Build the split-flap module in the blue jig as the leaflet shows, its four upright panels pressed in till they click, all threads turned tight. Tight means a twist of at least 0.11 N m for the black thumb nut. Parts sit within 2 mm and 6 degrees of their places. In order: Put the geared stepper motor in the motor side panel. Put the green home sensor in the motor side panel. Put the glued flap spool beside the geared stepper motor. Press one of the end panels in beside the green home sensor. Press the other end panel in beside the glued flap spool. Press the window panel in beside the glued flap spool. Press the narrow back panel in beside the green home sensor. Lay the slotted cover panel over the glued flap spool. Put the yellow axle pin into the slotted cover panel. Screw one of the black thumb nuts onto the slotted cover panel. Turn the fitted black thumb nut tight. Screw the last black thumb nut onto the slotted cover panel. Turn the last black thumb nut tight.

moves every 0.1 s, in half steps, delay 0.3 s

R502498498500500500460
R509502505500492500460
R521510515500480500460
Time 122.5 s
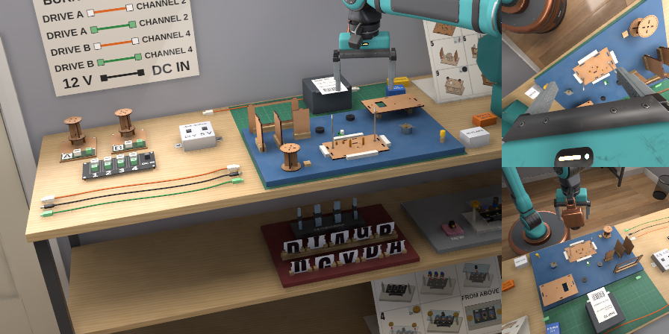C529 R558654605500600500401500517110

R537524530500462500463
R554536547500442500500
R573550563500424500500
R587560575500408500500
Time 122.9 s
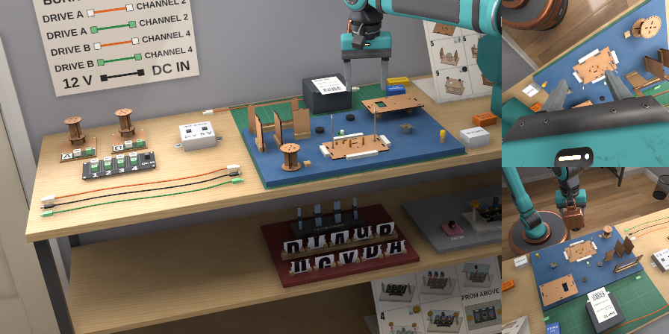C529 R560655606500600500401500510060

R596570583502400500500
R597576585502396501500
R592580580502402501500
R582580572502414501500
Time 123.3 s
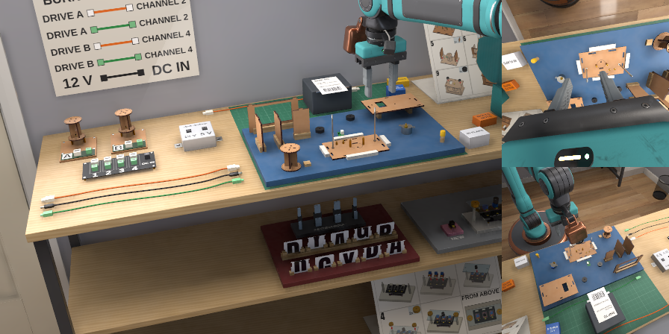C529 R572664617500600499406500467052

R566576555501432498500
R549572539501450499500
R529558523502468499500
R516544511
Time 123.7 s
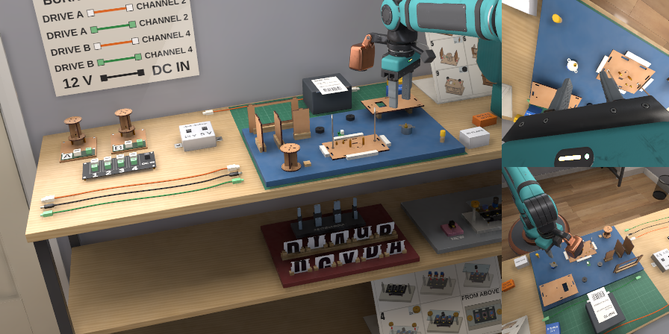C529 R586678631499600500437499422052

R506526503
hold
R502504499
hold
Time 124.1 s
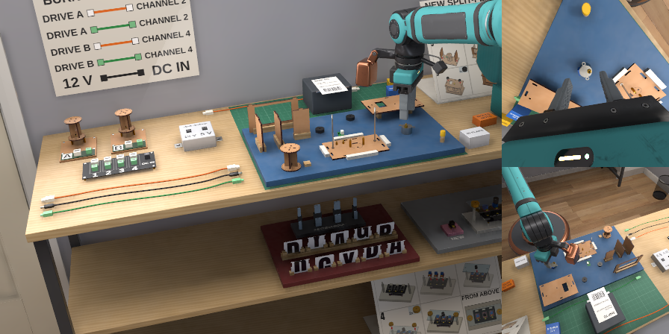C529 R591687635500600500452500412052

hold
hold
hold
R501496497
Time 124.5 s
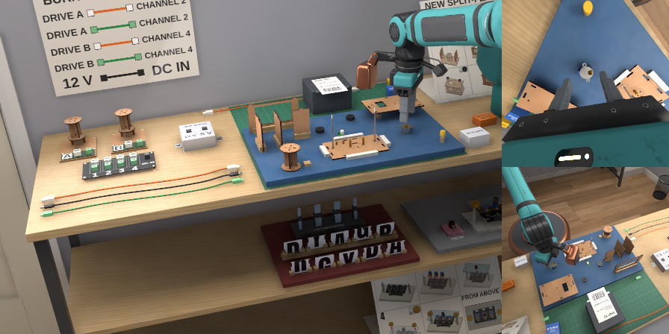C529 R592689635500600500452500412052

hold
R503494496
R503494496
R503494496
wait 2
R501508497
R500522496500498500500
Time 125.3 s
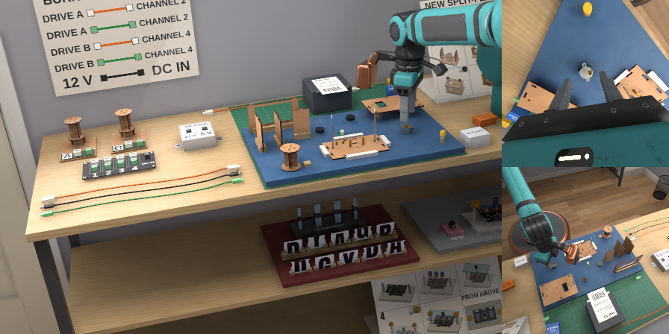C529 R592688635500600500452500412052

R501536497
R499544498
R501538497
R501530497
hold
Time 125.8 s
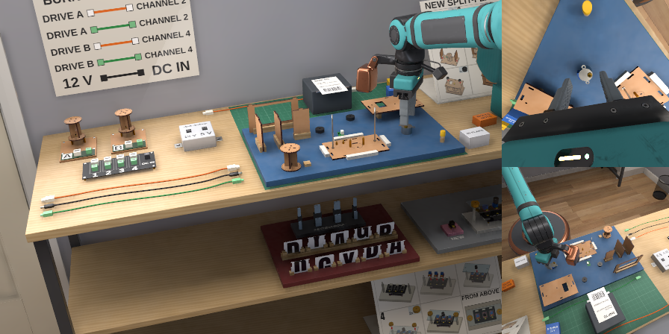C529 R592691635500600500453500412052

hold
hold
R501498497500500500460
R501498497500500500460
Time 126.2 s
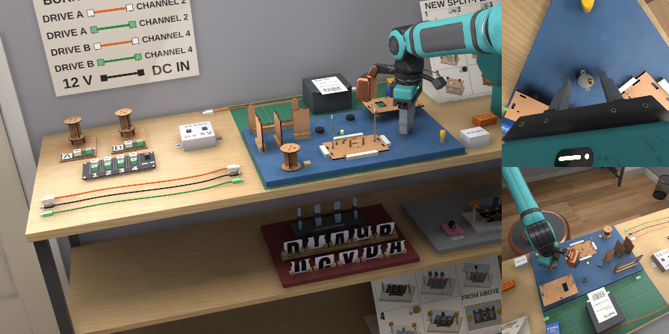C529 R591697635500600500453500412052

R501498497500500500460
R502498499500500500470
hold
hold
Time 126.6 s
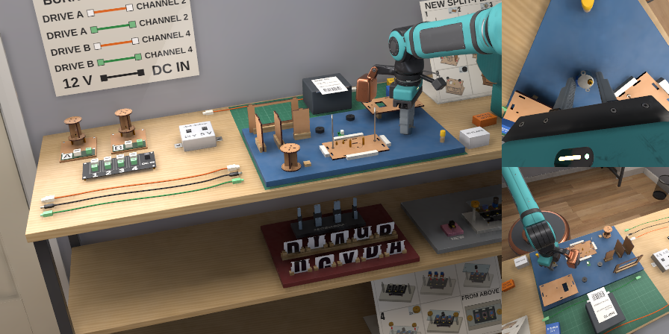C529 R591698635500600500453500412030

hold
hold
R502500499
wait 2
R504486498
R502470499
R501444497
R497422495501498502500
R489398492501494502500
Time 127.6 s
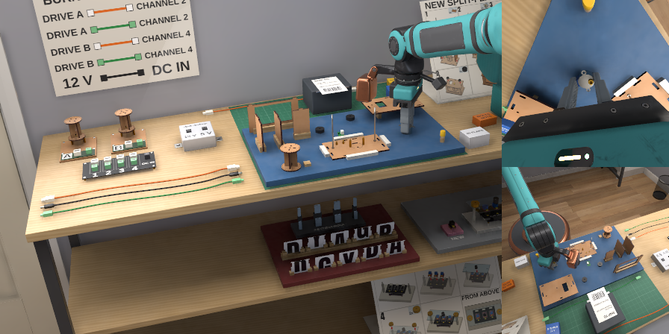C529 R592697635500600500453500412029

R480380488500488500500
R458372479500476500500
R434378470500462500500
R402408459500446500500
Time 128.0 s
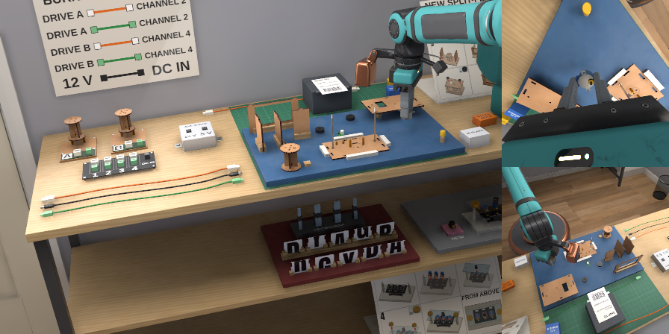C529 R591684634500600500455500411029

R380446450500436500500
R374500445498430501500
R380544448498434500500
R406582458498448500500
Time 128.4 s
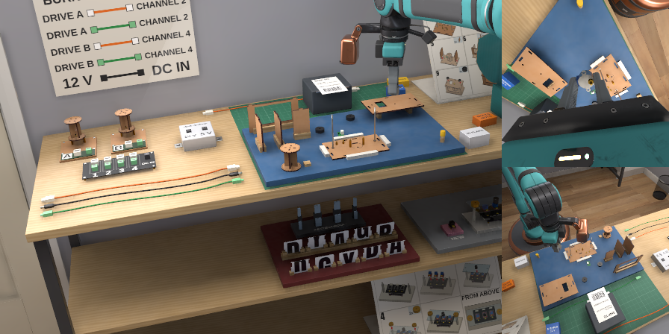C529 R579666630500600501476501403029

R434602469500464502500
R463602483500480502500
R483590490500490502500
R495566495
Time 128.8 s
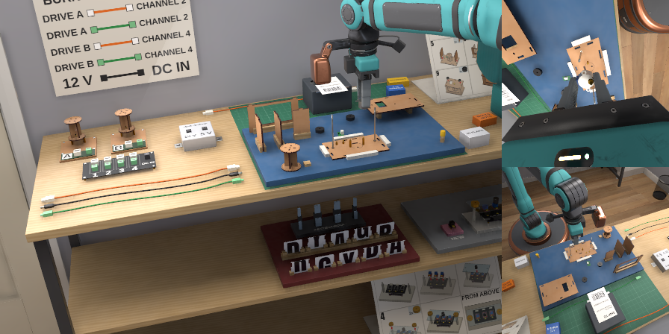C529 R560673622501600500511500401029

R499544496
R500522498
hold
hold
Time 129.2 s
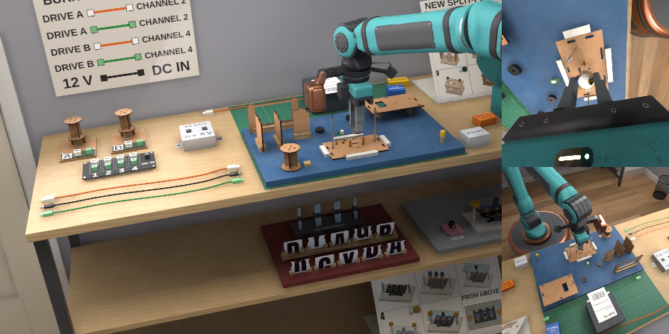C529 R556688620500600500518500402029

hold
hold
R503498496
hold
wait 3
